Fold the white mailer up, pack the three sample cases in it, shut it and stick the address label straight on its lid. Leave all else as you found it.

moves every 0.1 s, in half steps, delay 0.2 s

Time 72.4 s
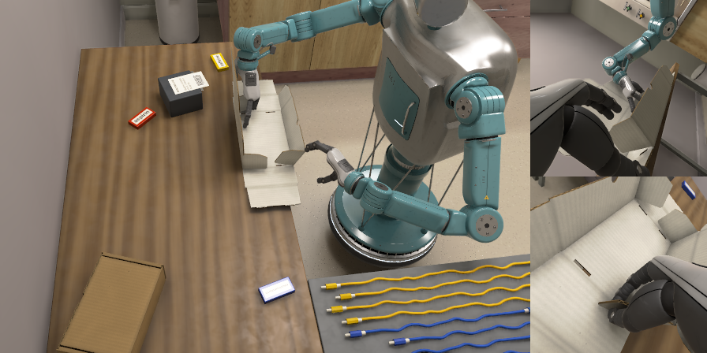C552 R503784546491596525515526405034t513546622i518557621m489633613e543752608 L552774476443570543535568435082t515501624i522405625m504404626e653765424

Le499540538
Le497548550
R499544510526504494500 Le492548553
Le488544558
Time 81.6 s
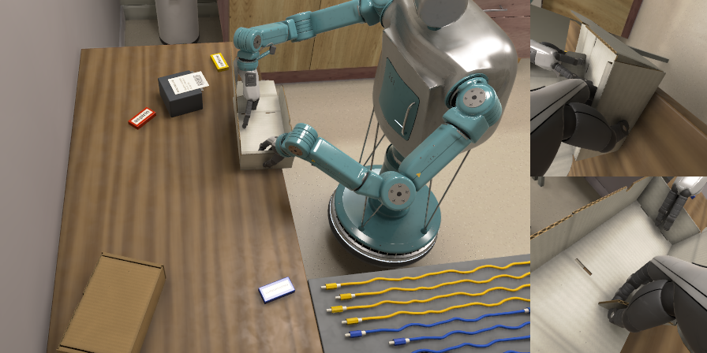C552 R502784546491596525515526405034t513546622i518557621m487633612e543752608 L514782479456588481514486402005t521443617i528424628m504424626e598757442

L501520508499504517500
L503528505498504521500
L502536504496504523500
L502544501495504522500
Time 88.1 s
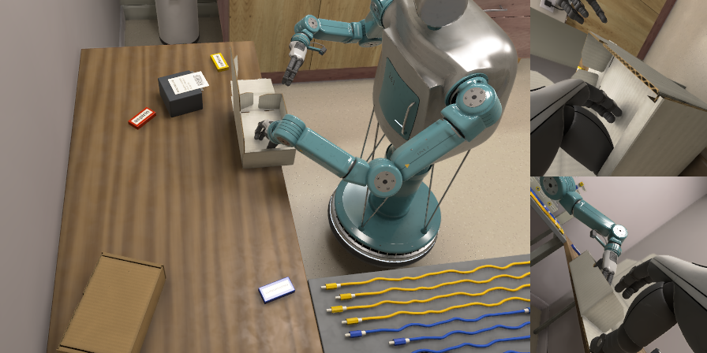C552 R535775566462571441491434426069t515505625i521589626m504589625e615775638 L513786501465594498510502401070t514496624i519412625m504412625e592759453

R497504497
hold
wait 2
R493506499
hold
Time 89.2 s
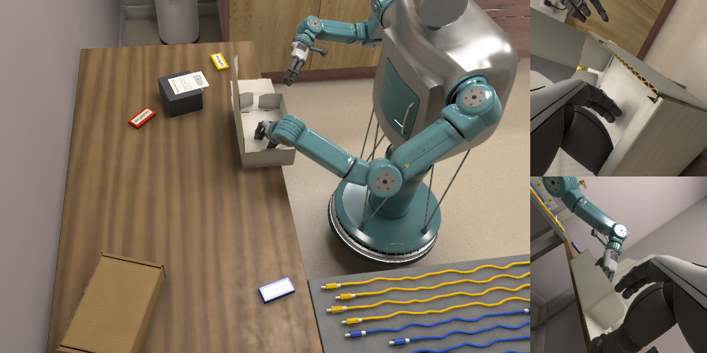C552 R535776566462572442491434425069t515505625i521589626m504589625e615775638 L513786501465594498510502401070t514496624i520412625m504412625e592759453

R492556546502514528500
R491570558501518535500t500499500
R491572558503520537500
R491572558503520537500
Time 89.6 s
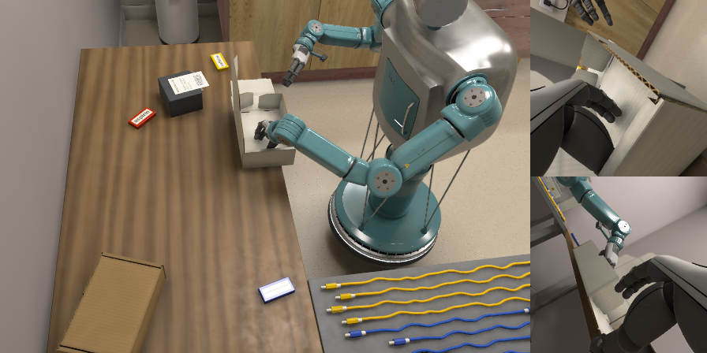C552 R534783573448566445495434425069t515505625i521589626m504589625e623777634 L513786501465594498511502401070t514496624i519412625m504412625e592759453

R489570553504518535500e528508464
R473562538505512525500e496506492
R458552519504508514500e470512495
R445542503502504507500e452518491
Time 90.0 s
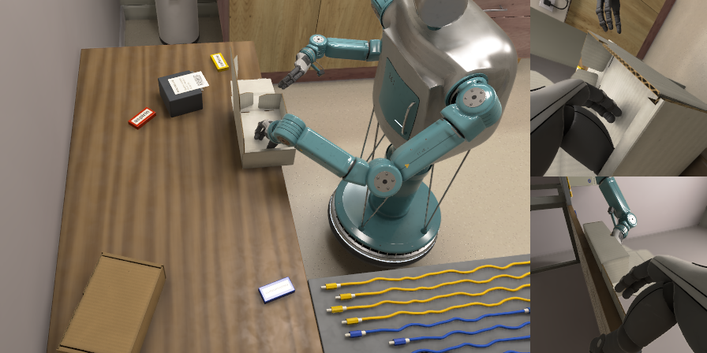C552 R530798586425549455503435424070t515504625i521589626m504589625e632780622 L513786501465594498511502401070t514496625i519412625m504412625e592759453

R444528495
R460484492501500498500
R477438493501496496500
R485418490499490492500
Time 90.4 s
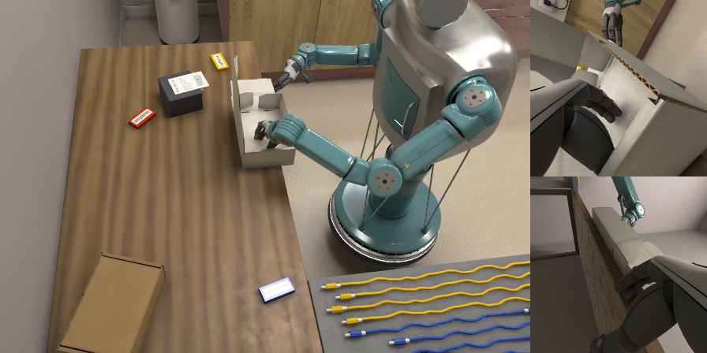C552 R521804586422546457504435424070t515504625i521589626m504589625e624783621 L513786501465594498511502401070t514496625i519412625m504412625e592759453

R486416483498486487500
R488420471496480483500m499502501e454474561
R488424461496476480500
R489432451496474480500m499503500
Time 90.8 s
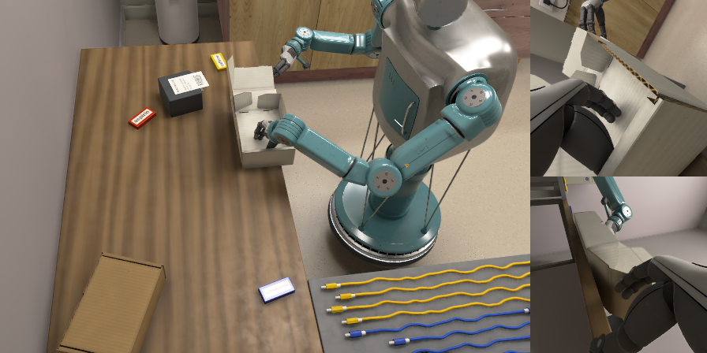C552 R518784582432552448506434425069t515504625i521589626m505588625e616778633 L513786501465593498511502401070t514496625i519412625m504412625e592759454

R491438443497476482500
R496448431497476482500i500503500
R498460425497478482500i501505500m500499500
R495468425500482484500
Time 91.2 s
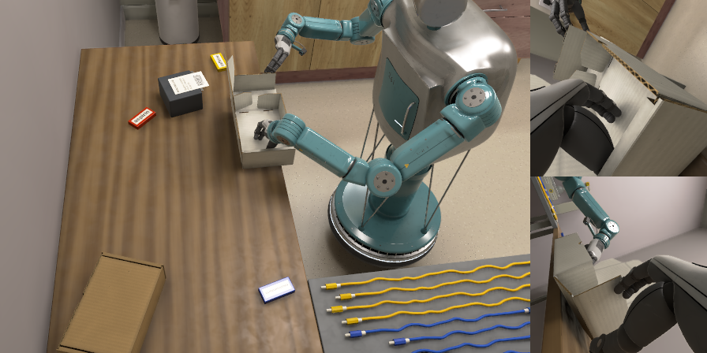C552 R518771572448558437510431428069t515504625i521586626m504590625e605774640 L513786501465593497511501401070t514496625i519412625m504412625e592759453

R494474427504482485500i500502500
R493484428513484488500t500502500i500499500
R489496433523488488500
R489512438535492490500
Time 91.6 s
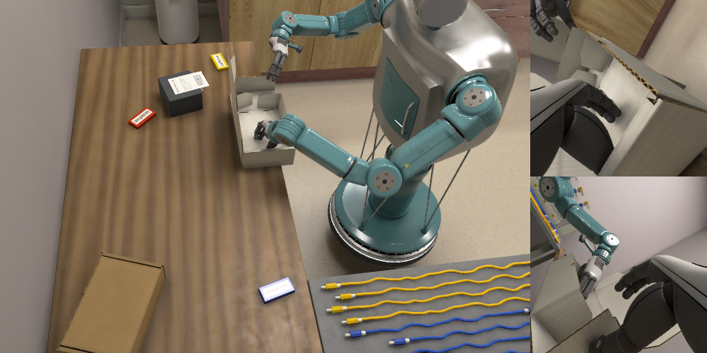C552 R518765555465565433512432428073t516502624i521590626m504589625e589770641 L513786501465593497511502401070t514496625i519412625m504412625e592759453

R490530447545494493500t500504500
R488542458549496497500t501505500
R485548471551500499500
R479552488549504505500
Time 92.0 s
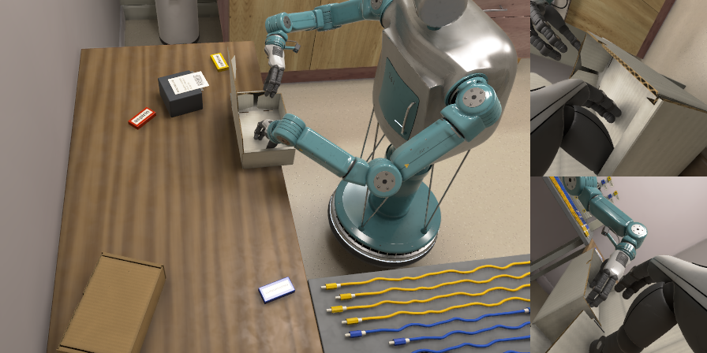C552 R517768544472584453514455412072t515502624i521589626m504589625e570762639 L513786501465593497511501401070t514496625i519412625m504412625e592759453

R473552504546506510500t500503500
R467546511542508515500
R463538510537508515500
R459526505531498519500t500499500
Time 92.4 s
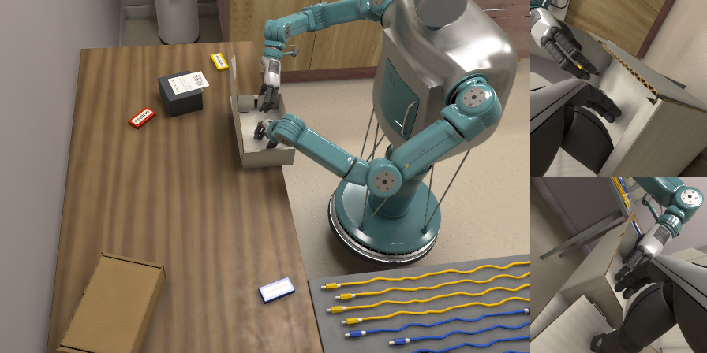C552 R512780545465593490511494401067t515507624i521589626m504589625e558757631 L513786501465593497511501401070t514496625i519412625m504412625e592759453

R456516502527488520500
R472508499515488513500t500499500
R488504498t500499500
hold
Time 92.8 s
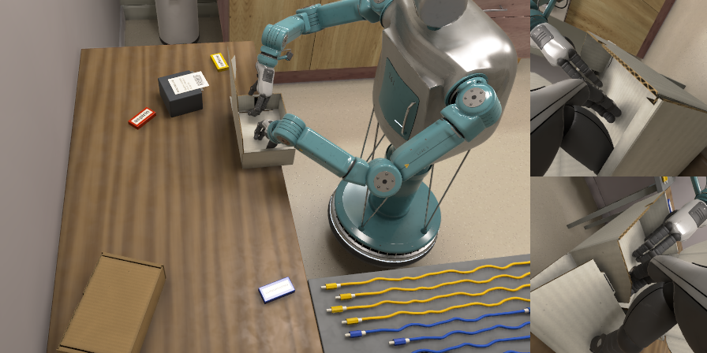C552 R504783546453588506514514402069t516505624i521589626m504589625e553756626 L513786501465593497511502401070t514496625i519412625m504412625e592759453

hold
Rt499501501
R494504498498500499500i500499500m500498500
R494490498482494493500i500493500m500495500
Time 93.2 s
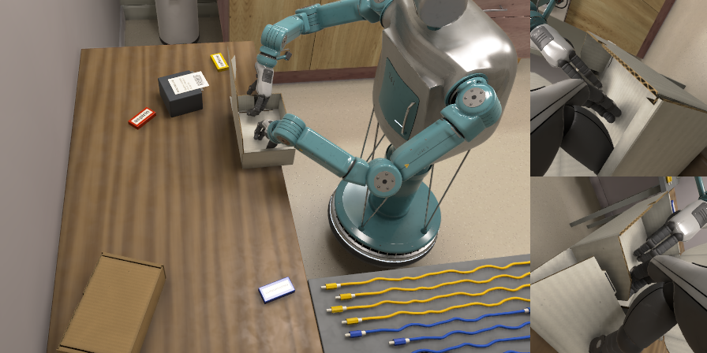C552 R504783546453588506515514402071t516503624i521589626m504589625e553756626 L513786501465593497511502401070t514496625i519412625m504412625e592759453

R491476495461486488500t500499500i500496500
R489470491450482484500t500499500i500496500m500495500
R487472481449482486500t500499500i500496500m500495500
R487480466449480489500t500508501m500498500
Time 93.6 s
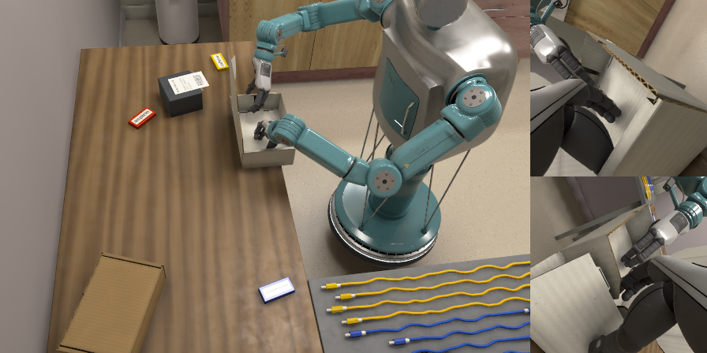C552 R504778544460590482523490403069t515500624i521584626m504584625e556756629 L513786501465593498511502401070t514496625i519412625m504412625e592759453

R489488451451478490500t500510501i500496500
R488498446460482492500t500512500i500497499m500499499
R487506447468486494500t501510500i500496500
R482510453480490496500t500506500i500497500m500497500
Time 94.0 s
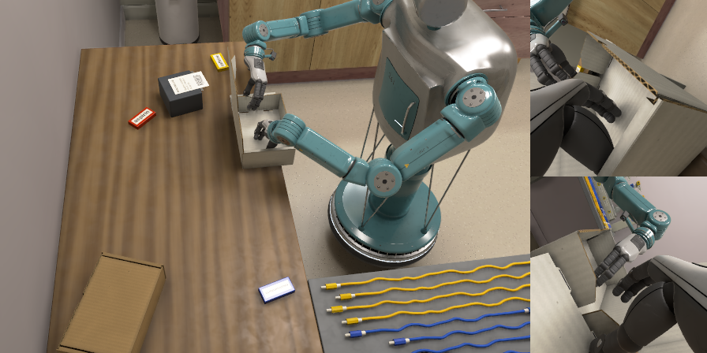C552 R502774536470581450533460415061t515505625i521580626m504582626e557760626 L513786501465593498511502401070t513496625i519412625m504412625e592759453

R478510461t500504500i500496500m500496500
R484508476498498499500t500505499m500497500
R492504494t500507499
R505502512500502500500t499501499i500505500m500502500
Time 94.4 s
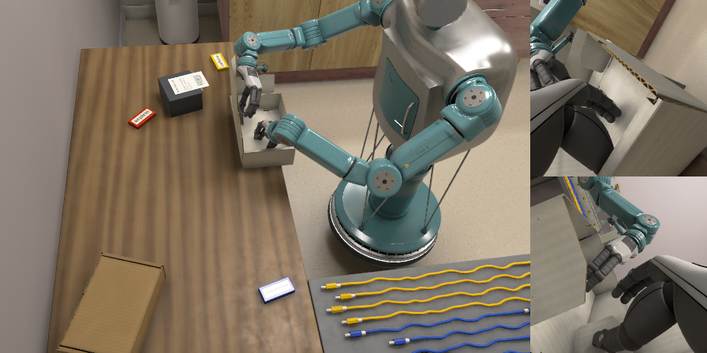C552 R499774527475575439537449422050t516512625i521576625m504578625e555764615 L513786501465593498511502401070t513496625i519412625m504412625e592759453

R514500527504502501500
R513500537507502501500t498496500
R506500539507504501500
R503494539507504501500
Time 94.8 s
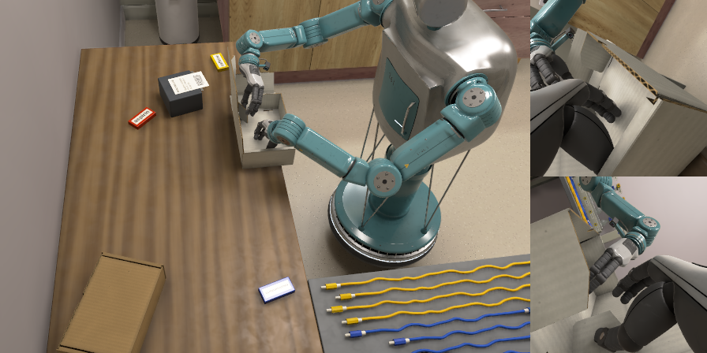C552 R502774532474576441537451421050t515514624i521580625m504580625e557764620 L513786501465593498511502401070t513496625i519412625m504412625e592759453

R500486540508504499500t500500501
R510470535507506495500
R522454529506508490500t501501500
R539450538502514486500
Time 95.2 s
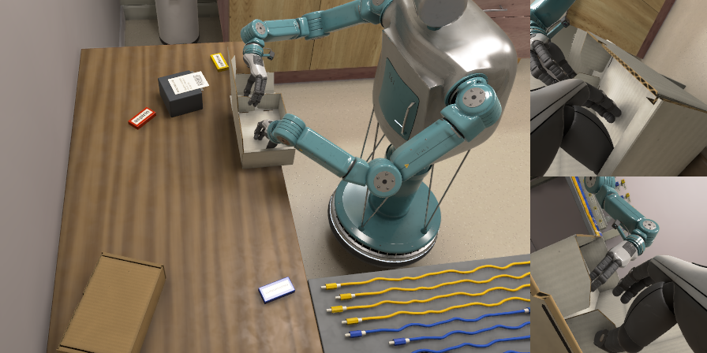C552 R504770540472579446533455417052t515513625i521580625m504580625e559761628 L513786501465593498511502401070t513496625i519412625m504412625e592759453

R551454551499518483500
R560462562497522482500
R562468563496522480500
R542482541496514486500e548460561
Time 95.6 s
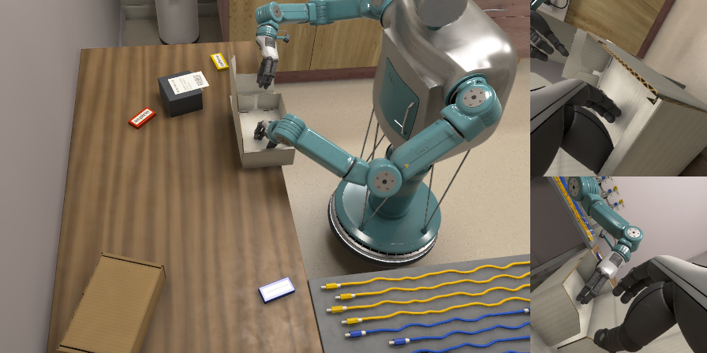C552 R515759551474583450516453413051t515514624i521580625m504580625e567754643 L513786501465593498511502401070t513496625i519412625m504412625e592759453

R512496513
hold
hold
R511522509494506508500e541516511
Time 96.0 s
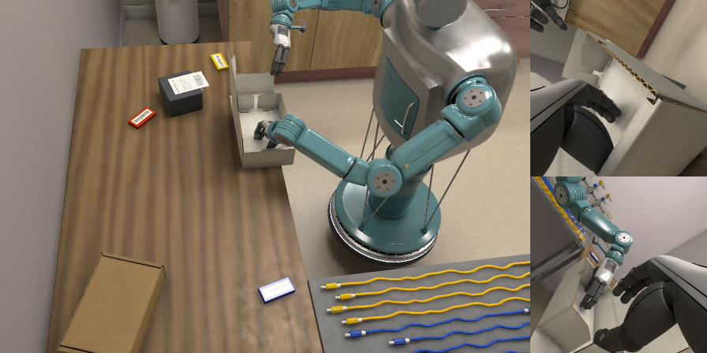C552 R521756556476583450508450414051t515514624i521580625m504580625e574749651 L513786501465593498511502401070t513496625i519412625m504412625e592759453

R527538518487514518500t500501500i500499500e590552511
R535546524483520523500e620580494
R539554528479524524500e653588475
R545564533478528529500
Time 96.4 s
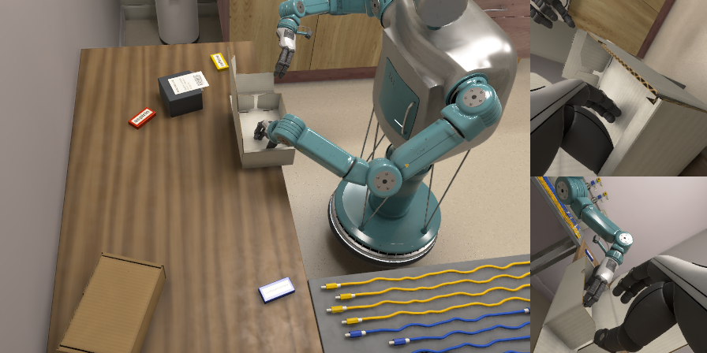C552 R526762560462575446507444417051t515514624i521580625m504580625e590759652 L513786501464593498511502401070t513496625i519412625m504412625e592759453

R544570532480528530500
R533576526484526528500
R517582517493520523500
R505586510501514517500
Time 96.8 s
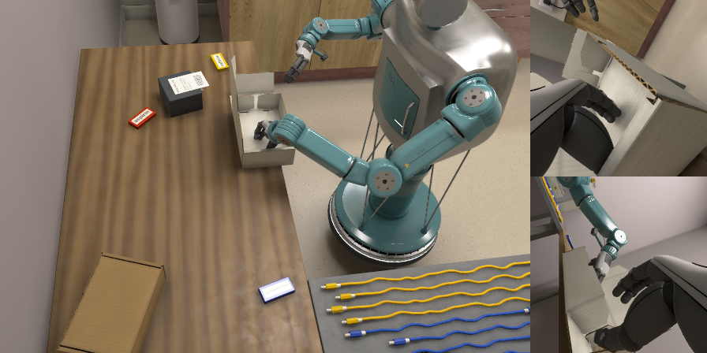C552 R534773566439558445504434425050t515514624i521579625m504580625e619771642 L513786501464593498511502401070t513496625i519412625m504412625e592759453

R496588505504512514500
R492586501505512512500e519518450
R477572496505508510500e491514479
R460554495505504504500e468516491
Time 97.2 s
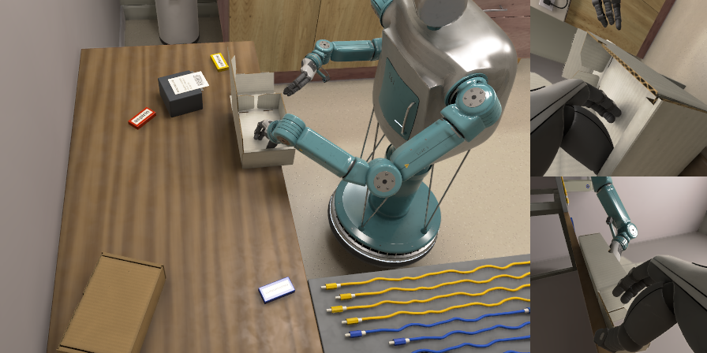C552 R535793568425548454504434425050t515514624i521579625m504580625e636778622 L513786501465593498511502401070t513496625i519412625m504412625e592759453

R448542493502502501500e454522490
R447532492
R462506492501500498500
R483478496501498496500e486500507
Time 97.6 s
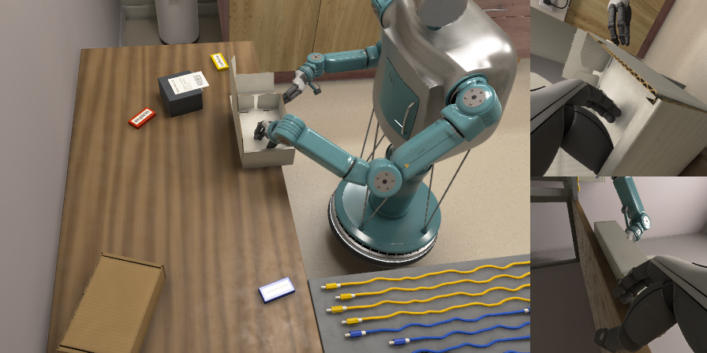C552 R526802567423546456505435424050t515514624i521579625m504580625e627783619 L513786501465593498511502401070t513496625i519412625m504412625e592759453

R491462498500496494500
R488460498498494493500
R488460495496492489500m499501501
R488458492495488485500m499502501
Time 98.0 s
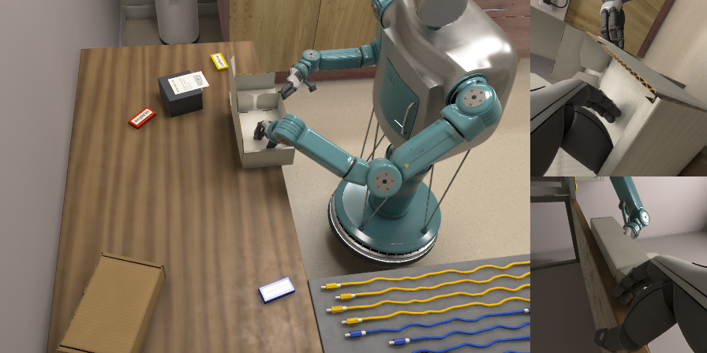C552 R523796566426548454505435424049t515514624i521579625m505578625e624782623 L512786501464593497511501401070t513496625i518411625m504412625e592759454

R486458488494484479500
R485462484492480475500m499505501
R486466480491480477500
R488470474493482478500m499505500
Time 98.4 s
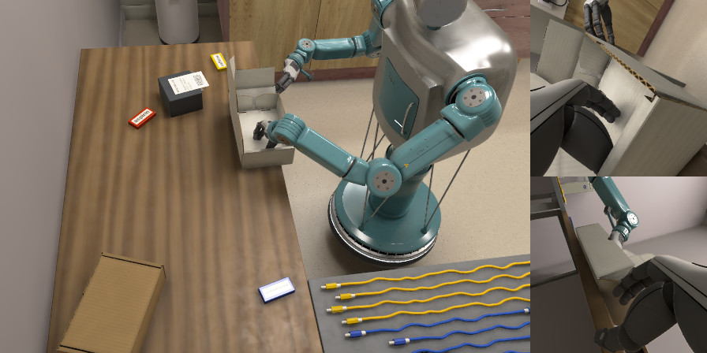C552 R522788565436554445504432427048t515514624i521579625m505576625e617780630 L512786501464593497512501401070t513496625i517411625m504412625e592759454

R490474468494482479500m499505500
R490478468494484482500
R493486478496490489500
Rm500504500
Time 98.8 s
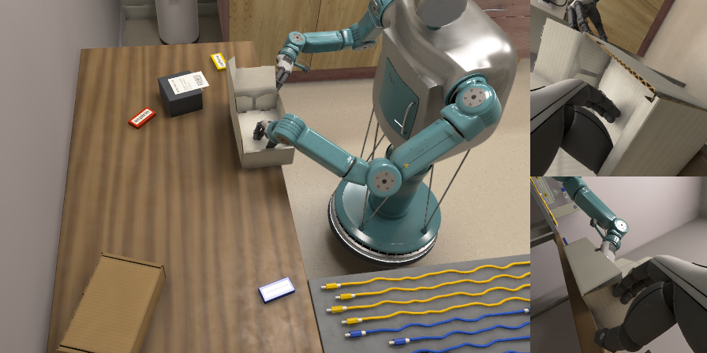C552 R521782559454559434503427432049t515514624i521578625m504579626e605777635 L512786501464593497512501401070t513496625i517411625m504412625e592759454

Ri500503500
Ri500504500
R501500498502502501500m500504499
R527488515504510511500i500505501
R558478536509520523500m501503499
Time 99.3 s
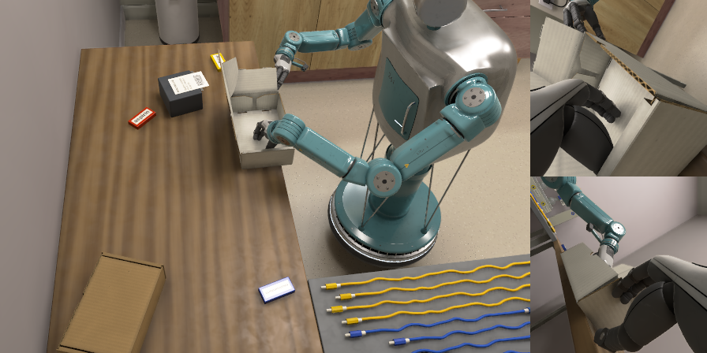C552 R521781557458560432503426433049t515514624i521577625m504580626e602777635 L512786501464593497512501401070t513496624i517412624m504412625e592759453

R566488543511524527500m501503500e620482513
R553506537511522527500i500498500m501502500
R529538525507518522500m500498501
R510566513507514516500
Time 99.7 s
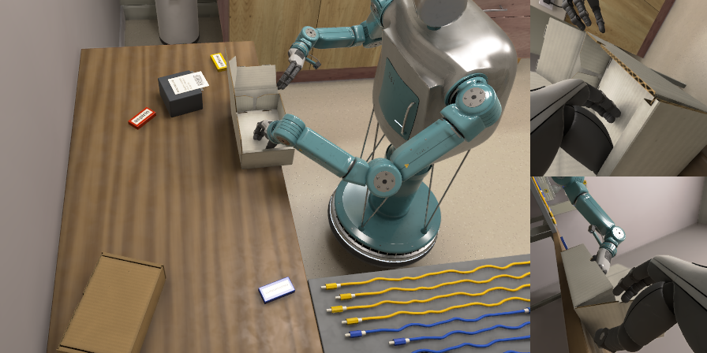C552 R532777565440555442505430428053t515514624i521582626m504583625e624774637 L512786501464593497511501401070t512496624i517412625m504412625e592759453

R496580507505512512500m500497500
R492582504505512512500
R480572499502510510500m500499500
R465558494502506504500e477518478
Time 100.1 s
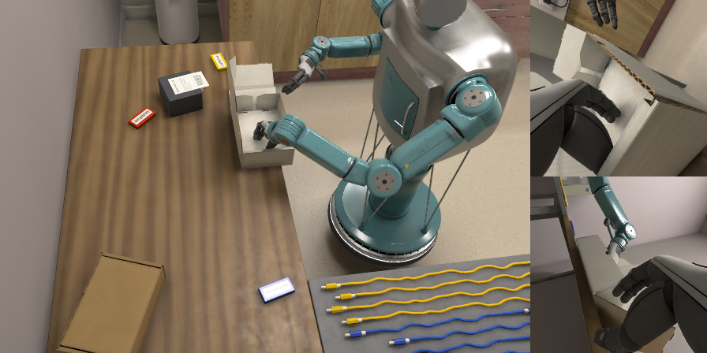C552 R533791568427549452506434425050t515514624i521580626m504580625e634779624 L512786501464593497511501401070t512496624i517412625m504412625e592759453

R454544492502502501500e456516497
R451534493
R464506493
R483478496501498496500
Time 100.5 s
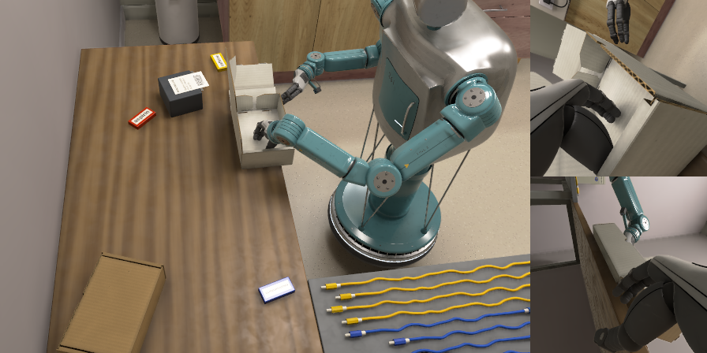C552 R526802567423546455506435424050t515514624i521580626m504580625e626783620 L512786501464593497511501401070t512496624i517412625m504412625e592759453

R491462498500496494500
R490462497498494493500
R485462496496492489500
R485460493496488486500
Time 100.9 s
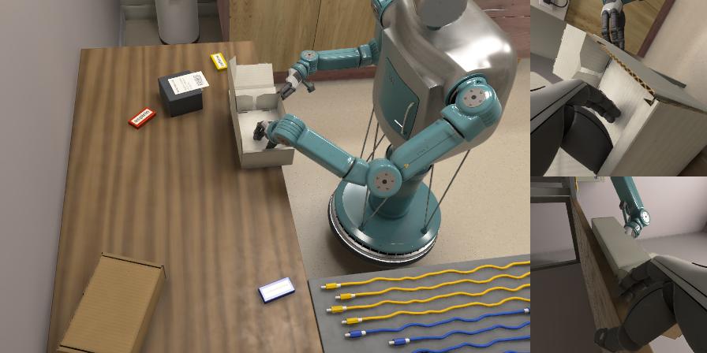C552 R523798567425548454506435424050t515514624i521580626m504579625e623782623 L512786501464593497511501401070t512496624i517412625m504412625e592759453

R485462490496482480500
R486466486494480476500e437478546
R487468481493480478500
R488470477493482478500
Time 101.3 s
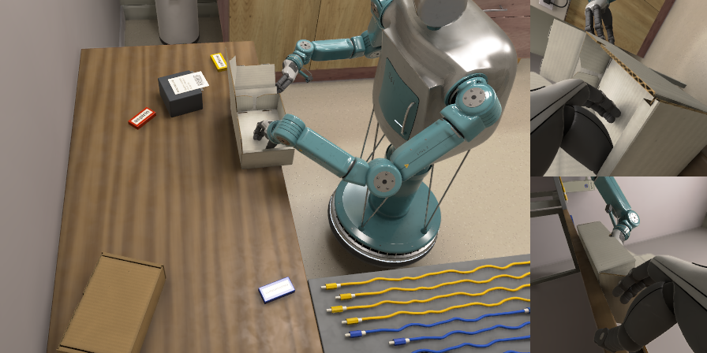C552 R521789565435553446506432427050t515514624i521580626m504579625e615780631 L512786501464593497511501401070t512496624i517412625m504412625e592759453

R489474470494482479500
R492478467494484482500m500502500
R493486478496490489500
Rm499504500
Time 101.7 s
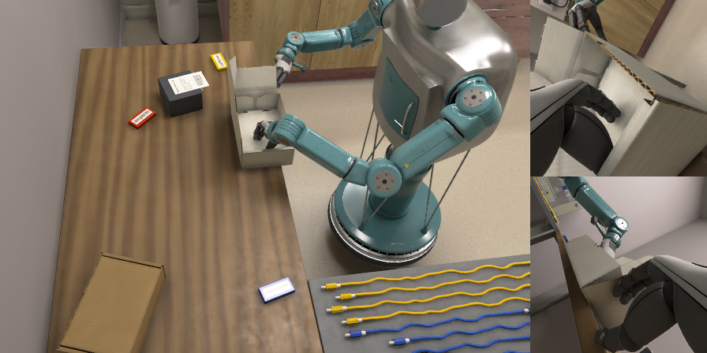C552 R520783560453560435504428431049t516514624i521579626m504578625e602776637 L512786501464593497511501401070t512496624i517412624m504412625e592759453

R497498495
Ri500503500
Rm500505500
Ri500504500
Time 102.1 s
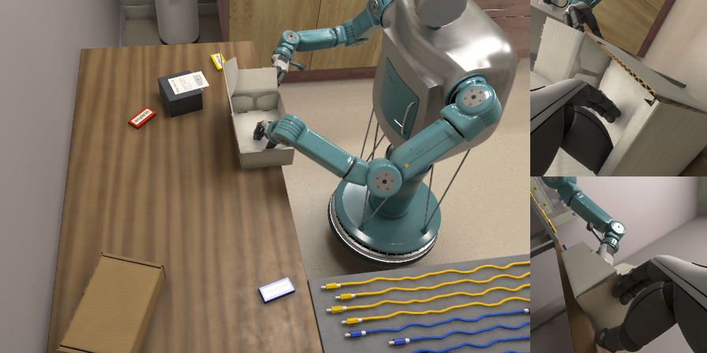C552 R519781557459560432504426433048t515514624i521577626m504578625e598775637 L512786501464593497511502401070t513496624i518412625m504412625e592759453

hold
Ri500504500
hold
Ri500504499
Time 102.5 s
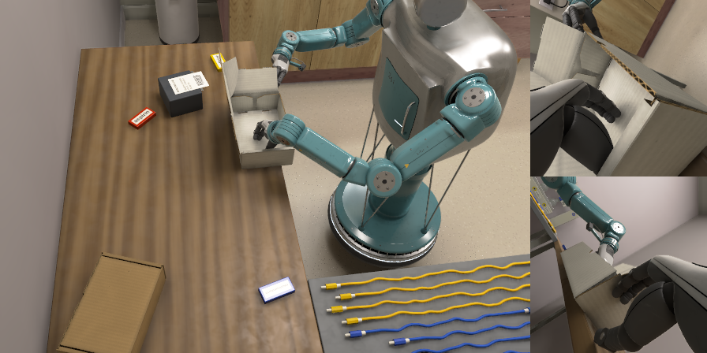C552 R519781557459560432504426433049t515514624i521578625m504579625e598775637 L512786501464593497511502401070t512496624i518412624m504412625e592759453

Rm500504499
R497492495492498501500i501505500
R497478495475496502500
R495468493466496503500m500504500
